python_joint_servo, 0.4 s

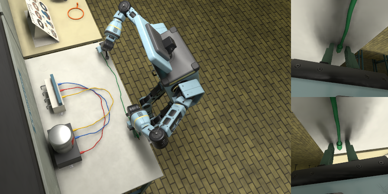R joints 118 82 -124 125 -134 88 -47, 358 -507 16, 10 -54 -84, 99 17 1, 30. L joints 115 38 -121 125 -107 98 0, 362 278 16, 0 55 -84, -100 0 -1, 30. Torso joints 438. Base. Camera 773 802 1725, -30 -40 -87, -91 40 13
right.servo_j([2.058, 1.428, -2.166, 2.187, -2.331, 1.529, -0.813])
right.gripper.move(0.030)
left.servo_j([2.010, 0.672, -2.113, 2.180, -1.868, 1.712, -0.001])
left.gripper.move(0.030)
torso.move(0.438)
base.move(0.000, 0.000, 0.000)

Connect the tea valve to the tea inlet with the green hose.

right.servo_j([2.055, 1.423, -2.166, 2.182, -2.332, 1.526, -0.810])
right.gripper.move(0.000)
left.servo_j([2.008, 0.670, -2.114, 2.174, -1.870, 1.710, -0.003])
left.gripper.move(0.000)
